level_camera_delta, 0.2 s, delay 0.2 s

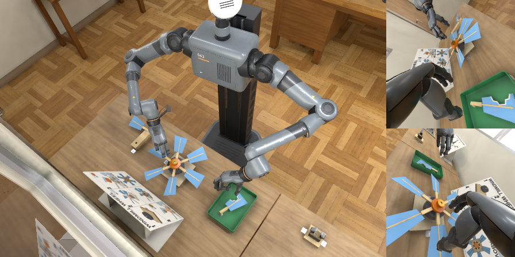R -277 1244 717, -8 99 -8, 31 -6 -95, 80, tips 16 -2 123, 28 95 125, 6 95 125, -13 40 67. L 27 1227 475, -18 92 -36, 93 3 -37, 63, tips 16 -7 123, 27 -86 125, 6 -86 125, -13 -40 67. Base. Camera 1397, -8 83 55, 99 10 0

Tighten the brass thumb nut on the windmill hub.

R436490572489525507501t500500500i500500500m500500500r500500499 L500500500500500500501t500500500i500500500m500500500r500500500 B500500500
